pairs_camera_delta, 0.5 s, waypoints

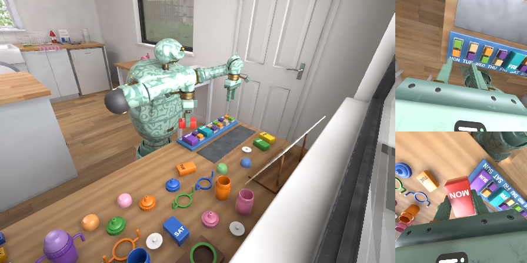R -51 -46 905, -3 86 51, -15 -51 85, 44. L 207 -206 1193, -3 86 51, -67 36 -65, 39. Base. Camera 1411, 4 -86 -51

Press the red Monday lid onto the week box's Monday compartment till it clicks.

R: position x=+0 y=+0 z=+0 rotation rx=+0.0 ry=+0.0 rz=+0.0 grip=-10 | L: position x=+0 y=+0 z=+0 | base forward=+18 left=+2 turn_left=+9.2
